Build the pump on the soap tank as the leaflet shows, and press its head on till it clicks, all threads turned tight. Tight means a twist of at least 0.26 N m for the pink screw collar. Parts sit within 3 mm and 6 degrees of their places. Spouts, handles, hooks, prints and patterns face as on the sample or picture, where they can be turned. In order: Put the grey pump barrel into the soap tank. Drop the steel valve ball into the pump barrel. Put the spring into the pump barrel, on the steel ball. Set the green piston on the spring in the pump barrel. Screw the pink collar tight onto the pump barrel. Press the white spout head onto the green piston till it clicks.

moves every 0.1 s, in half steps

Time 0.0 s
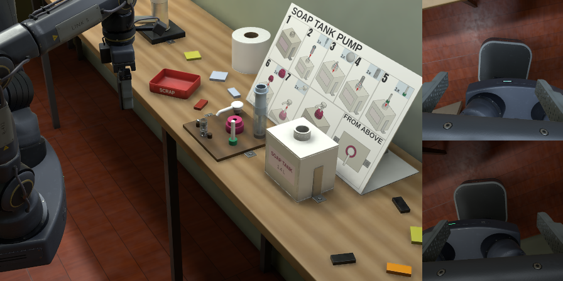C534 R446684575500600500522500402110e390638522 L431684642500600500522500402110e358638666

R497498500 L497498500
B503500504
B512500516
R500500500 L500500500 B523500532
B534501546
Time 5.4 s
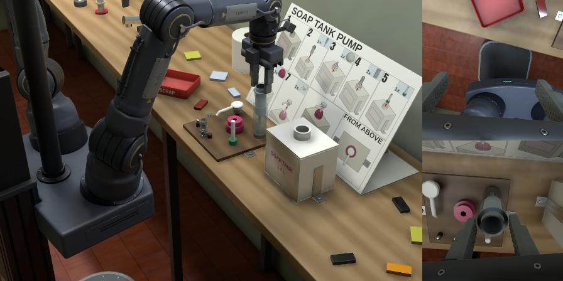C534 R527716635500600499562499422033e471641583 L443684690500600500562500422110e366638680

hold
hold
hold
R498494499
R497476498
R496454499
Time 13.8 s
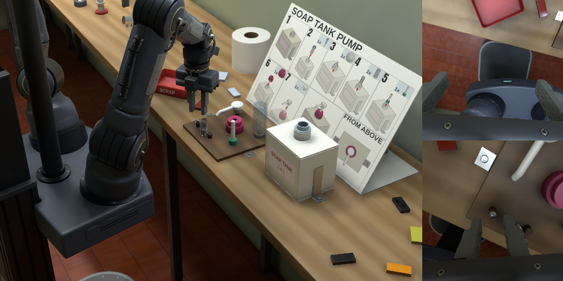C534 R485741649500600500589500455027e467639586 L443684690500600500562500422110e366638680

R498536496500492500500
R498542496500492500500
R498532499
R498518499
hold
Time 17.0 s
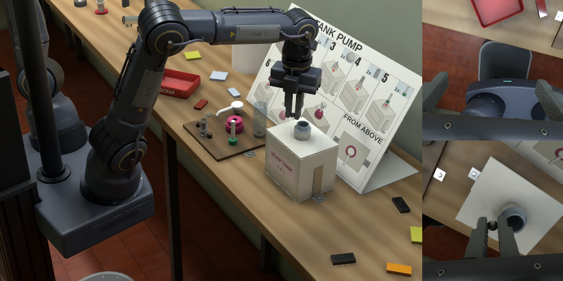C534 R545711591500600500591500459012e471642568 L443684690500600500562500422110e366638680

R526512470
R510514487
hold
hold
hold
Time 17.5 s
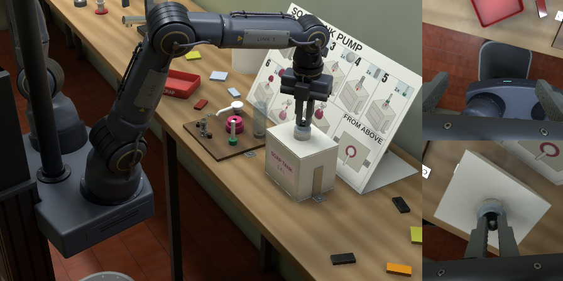C534 R549713587500600500591500459012e474643569 L443684690500600500562500422110e366638680

hold
hold
R495498503
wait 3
R497498500500500500507
hold
hold
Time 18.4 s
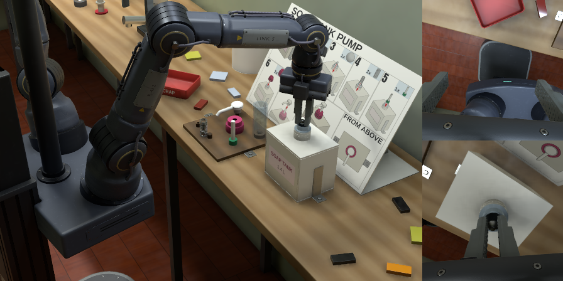C534 R549713588500600500591500459012e474642569 L443684690500600500562500422110e366638680

hold
R498498499
hold
R491492505500502500500
R478482518500506500500
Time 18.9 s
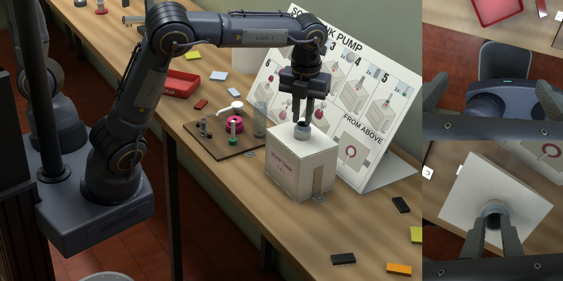C534 R548712588500600500591500458019e473642568 L443684690500600500562500422110e366638680

R457486535501508498500
R432506553500510500500
R419524563500510500500
R416530571500510500500
R416530571500512500523
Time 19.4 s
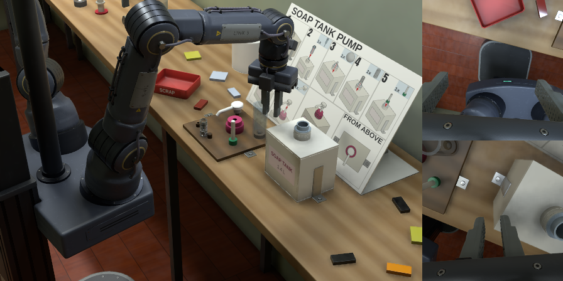C534 R531715602501600500587500451019e465640564 L443684690500600500562500422110e366638680

R414532570500512500500
R414532570502512501500
R414530570502512501500
R417530569500510500500
R418530568500510500500
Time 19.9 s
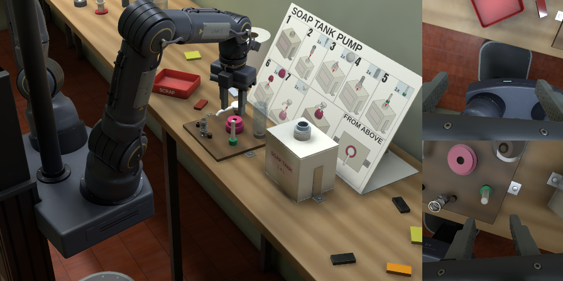C534 R508724621501600500581499442042e462639563 L443684690500600500562500422110e366638680

R418532568502510501500
R419536566502510501500
R432536553502510501500
R452536538502510501500
R474526520
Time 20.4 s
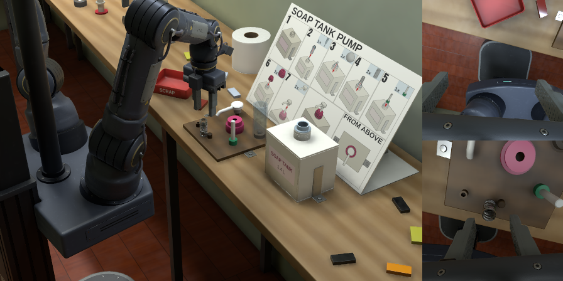C534 R489735637500600500575500434042e464638572 L443684690500600500562500422110e366638680

R488512506500502500500
hold
hold
hold
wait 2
R502500497
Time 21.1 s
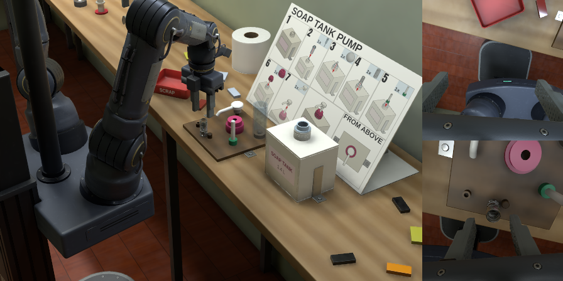C534 R489735637500600500575500434042e465639573 L443684690500600500562500422110e366638680

hold
hold
hold
R497514498
R496530499500502500500
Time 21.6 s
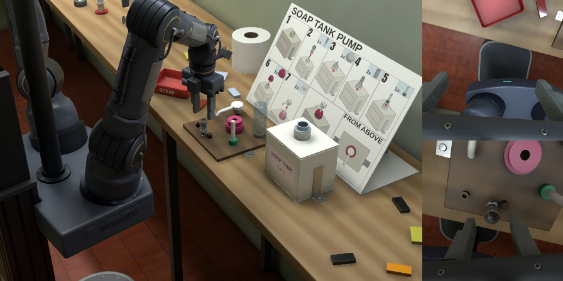C534 R489738637500600500575500434042e465639573 L443684690500600500562500422110e366638680

R498534499e503502522
R498528499
R497516500
R498504499
hold
R498498499500500500477
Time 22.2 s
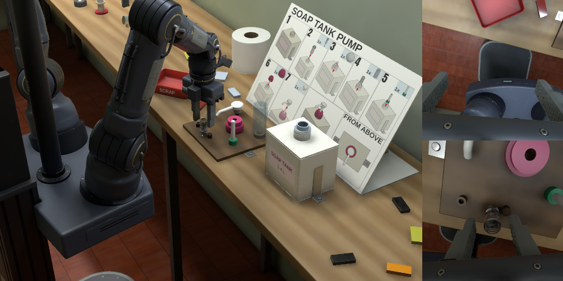C534 R489743637500600500574500433042e466639577 L443684690500600500562500422110e366638680

hold
hold
hold
hold
hold
R498496499
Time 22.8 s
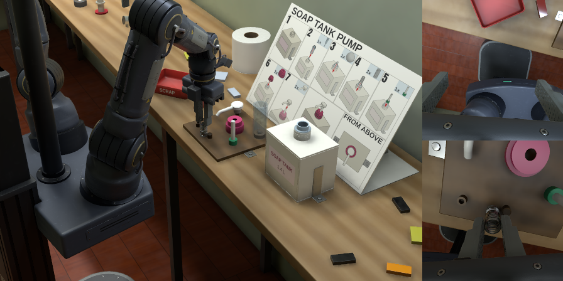C534 R489743637500600500574500433021e466639577 L443684690500600500562500422110e366638680

R498476499
R500452497
R503430492
R514416486
R535422469
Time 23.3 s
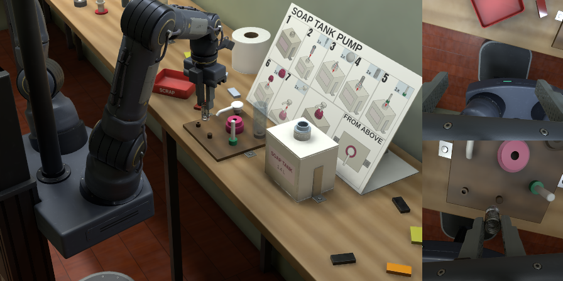C534 R491727635500600500574500433021e462638570 L443684690500600500562500422110e366638680

R555432450
R568448439500500500500
R571458436
R573462433
R573462433
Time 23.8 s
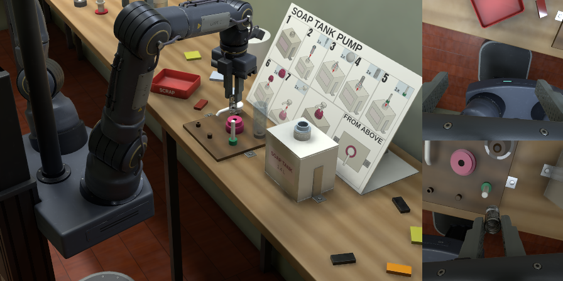C534 R510714619500600500574500433021e460639561 L443684690500600500562500422110e366638680

R574464436
R575462434
R574464436
R571464436
R572462435
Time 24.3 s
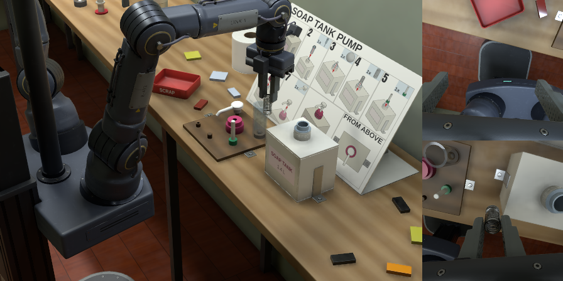C534 R531704602500600500575500433021e463639563 L443684690500600500562500422110e366638680

R575462434
R571468436
R566474440
R545494459
R527512476
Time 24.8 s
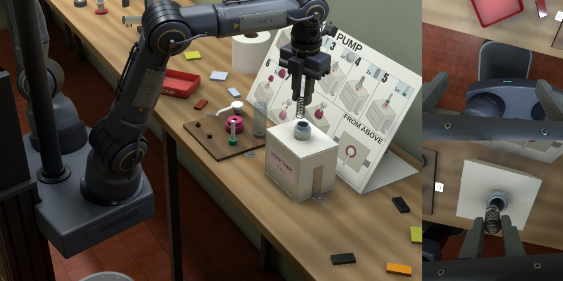C534 R548699588500600500574500433021e472642569 L443684690500600500562500422110e366638680

R510514490
R501504496
hold
hold
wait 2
R496498502
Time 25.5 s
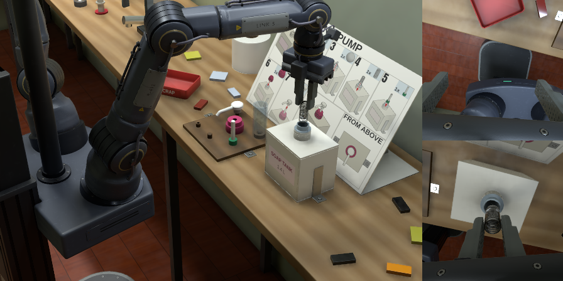C534 R549700587500600500574500433021e473642569 L443684690500600500562500422110e366638680

hold
hold
hold
R497506500
R499516502
R497522500
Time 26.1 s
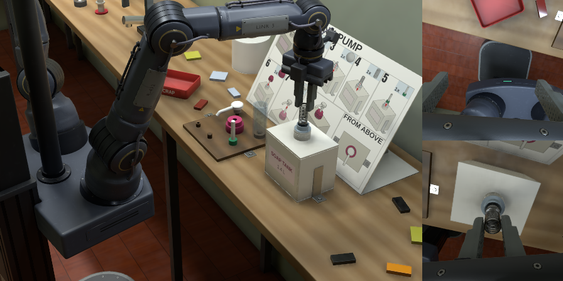C534 R549703588500600500574500433021e473642569 L443684690500600500562500422110e366638680

R497522500
R498526499
R498534499
R497536500
R497530500
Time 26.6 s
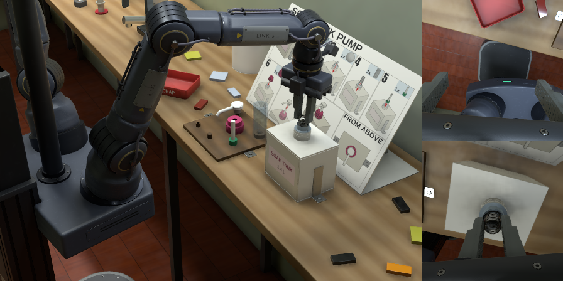C534 R549711588500600500574500433021e473642569 L443684690500600500562500422110e366638680

R497516498
R497504498
hold
hold
R497498500500500500507
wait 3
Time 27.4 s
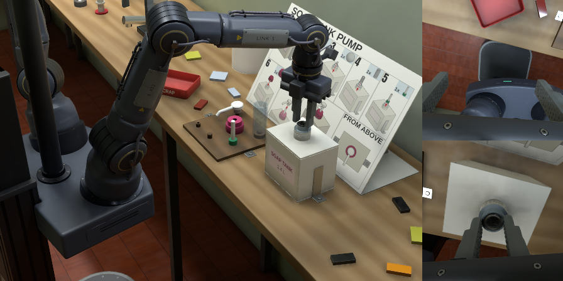C534 R549713588500600500574500433027e473643569 L443684690500600500562500422110e366638680

R496496502
R490484510
R478478518500504500500
R457492538500506500500
R440514557500506500500
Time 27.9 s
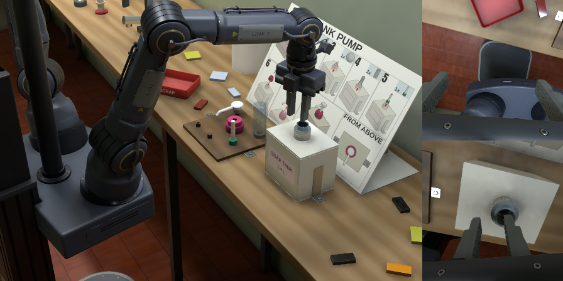C534 R544711592500600500573500431028e470641568 L443684690500600500562500422110e366638680

R431524565500506500500
R431526565500506500503
R431528565500506500500
R432528563500506500500
R432526563502506501500
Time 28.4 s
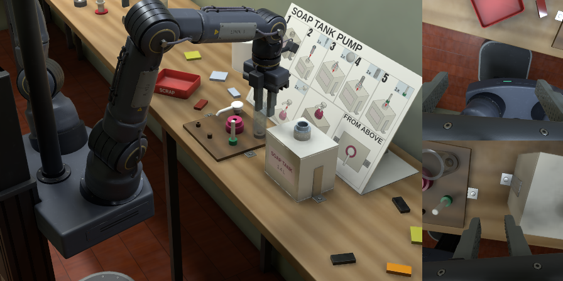C534 R526718609500600499569499427031e464640565 L443684690500600500562500422110e366638680

R431528565502506501500
R432532563500506500500
R440534557500506500500
R455532541502506501500
R475528521502504501500
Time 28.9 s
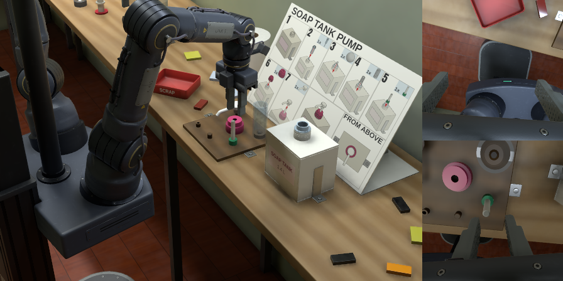C534 R510727625500600500564500423031e464639568 L443684690500600500562500422110e366638680

R489516507
hold
hold
hold
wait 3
R500500497
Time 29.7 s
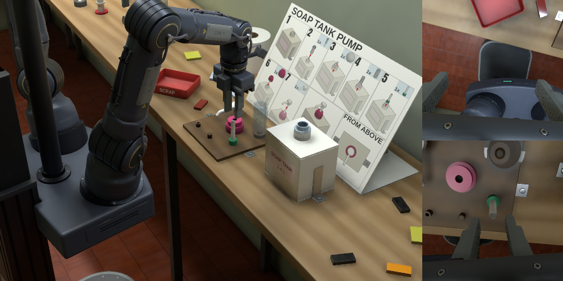C534 R509729626500600500564500423031e465639569 L443684690500600500562500422110e366638680

hold
hold
hold
R497514500
R497530500501502498500
R498536499
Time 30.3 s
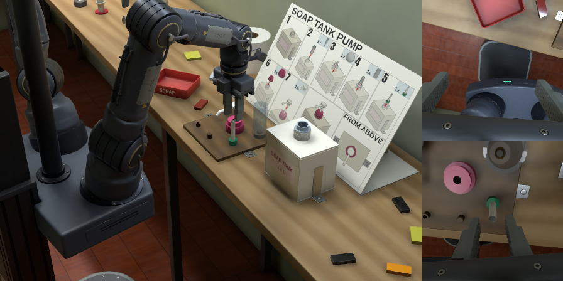C534 R509733626500600500563500423031e465639570 L443684690500600500562500422110e366638680

R498534499
R498530499
R498526499
R498514499
hold
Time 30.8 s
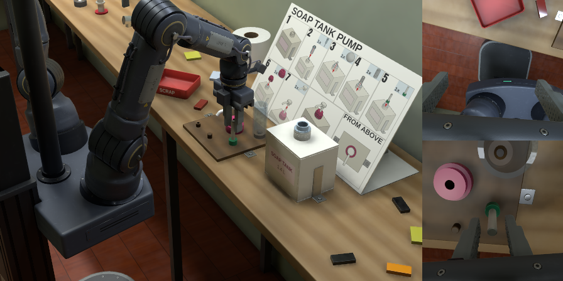C534 R509740626500600500563500423031e468640573 L443684690500600500562500422110e366638680

hold
R497498500500500500469
hold
hold
hold
hold
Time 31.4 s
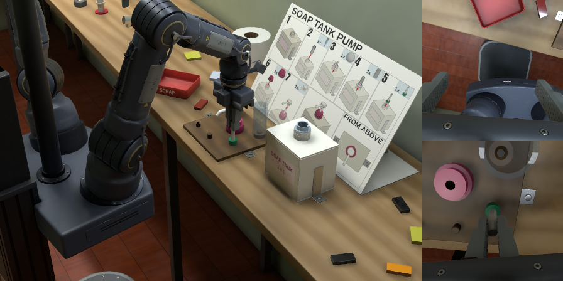C534 R509740626500600500563500423010e468640573 L443684690500600500562500422110e366638680

hold
R498496499
R498474499
R500448497
R502422494
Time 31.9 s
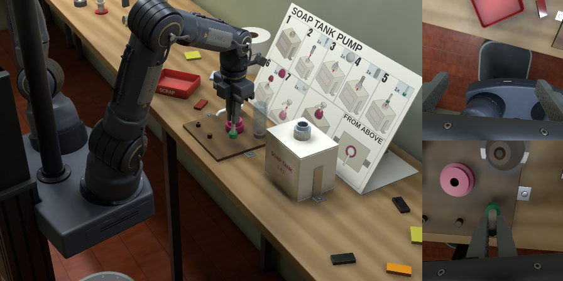C534 R509733625500600501563500423009e466639571 L443684690500600500562500422110e366638680

R509406489
R525406471
R546418452
R560434438
R566444433
